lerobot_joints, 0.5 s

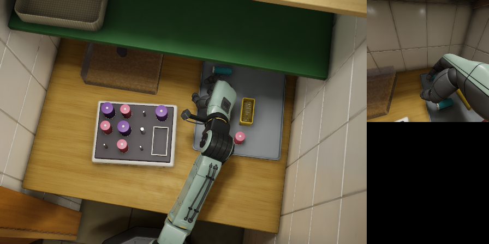R joints -8 10 103 21 -62 23, 667 206 960, 14 59 -79, 99 -8 11, 22, tips 20 28 149, 20 84 150, 8 53 89, -13 48 80. Torso joints 692. Base. Camera 261 -8 2273, 21 15 -97, 57 -82 0
{"j1.pos": -8.4, "j2.pos": 10.3, "j3.pos": 103.4, "j4.pos": 21.1, "j5.pos": -62.0, "j6.pos": 23.0, "grip.pos": 19, "thumb_x.pos": 19.5, "thumb_y.pos": 27.8, "thumb_z.pos": 149.0, "index_x.pos": 20.1, "index_y.pos": 84.0, "index_z.pos": 150.0, "middle_x.pos": 7.5, "middle_y.pos": 52.8, "middle_z.pos": 89.1, "ring_x.pos": -13.3, "ring_y.pos": 48.3, "ring_z.pos": 79.9, "t1.pos": 692.2, "forward.pos": 0.0, "left.pos": 0.0, "turn_left.pos": 0.0}

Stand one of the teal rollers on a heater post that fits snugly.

{"j1.pos": -4.3, "j2.pos": 27.0, "j3.pos": 80.6, "j4.pos": 29.9, "j5.pos": -69.9, "j6.pos": -3.1, "grip.pos": 19, "thumb_x.pos": 19.6, "thumb_y.pos": 28.0, "thumb_z.pos": 149.1, "index_x.pos": 19.7, "index_y.pos": 84.9, "index_z.pos": 150.1, "middle_x.pos": 7.4, "middle_y.pos": 52.7, "middle_z.pos": 89.2, "ring_x.pos": -13.3, "ring_y.pos": 48.3, "ring_z.pos": 80.4, "t1.pos": 692.2, "forward.pos": 0.0, "left.pos": 0.0, "turn_left.pos": 0.0}
